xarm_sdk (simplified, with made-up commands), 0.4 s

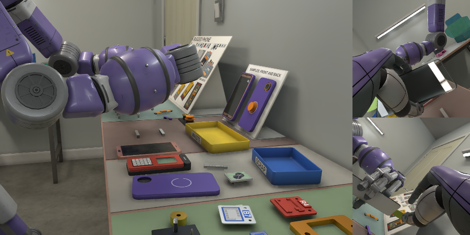R 496 1 164, 26 73 -64, -3 67 75, 10, tips 15 29 125, 15 65 125, 6 44 74, -10 41 66. L 426 44 112, -17 -65 -74, 19 72 -67, 53, tips 15 -14 124, 24 -85 125, 6 -79 124, -10 -43 56. Base. Camera 262 -834 268, 28 93 -25, 96 -28 1
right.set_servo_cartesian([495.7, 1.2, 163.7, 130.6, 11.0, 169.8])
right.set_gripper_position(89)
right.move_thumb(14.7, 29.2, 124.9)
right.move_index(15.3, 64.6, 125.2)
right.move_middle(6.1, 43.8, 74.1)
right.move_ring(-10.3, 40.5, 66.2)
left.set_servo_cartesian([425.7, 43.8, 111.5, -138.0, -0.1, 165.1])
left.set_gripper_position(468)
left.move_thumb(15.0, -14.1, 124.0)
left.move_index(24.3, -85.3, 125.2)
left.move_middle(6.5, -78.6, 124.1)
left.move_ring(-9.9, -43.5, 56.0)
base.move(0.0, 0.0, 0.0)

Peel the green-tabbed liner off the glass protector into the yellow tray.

right.set_servo_cartesian([503.0, 21.0, 141.7, 130.8, 10.1, 168.7])
right.set_gripper_position(5)
right.move_thumb(15.7, 38.3, 122.3)
right.move_index(16.3, 57.0, 123.4)
right.move_middle(6.0, 43.7, 73.1)
right.move_ring(-9.7, 40.6, 65.0)
left.set_servo_cartesian([425.8, 43.9, 111.5, -138.0, -0.2, 165.1])
left.set_gripper_position(339)
left.move_thumb(15.7, -23.2, 123.3)
left.move_index(23.7, -78.0, 125.2)
left.move_middle(6.4, -76.7, 123.8)
left.move_ring(-9.9, -43.5, 55.9)
base.move(0.0, 0.1, 0.0)
